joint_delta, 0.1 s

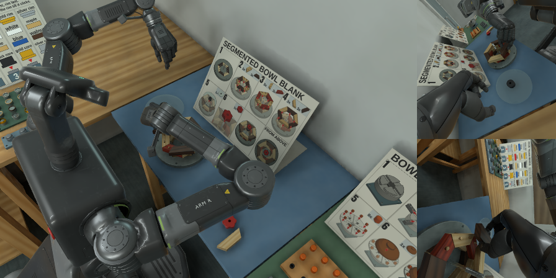R joints 100 15 -87 120 71 -51 -15, 347 143 92, 50 22 -84, -45 89 -3, 11, tips 15 29 124, 15 65 125, 7 45 63, -10 42 56, -22 42 51. L joints 119 61 -101 76 133 -90 -72, 486 343 163, 0 1 -100, 1 100 1, 22, tips 15 -21 124, 15 -73 125, 6 -44 74, -10 -40 66, -21 -39 59. Torso joints 213. Base. Camera 59 -530 931, 36 50 -79, 80 -59 -1

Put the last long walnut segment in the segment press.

R498504499499506504489489t501515496i502486496m500500500r500500500l501499500 L500500500500500500500499t500499500i500501500m499500500r500500500l500500499 B500500500
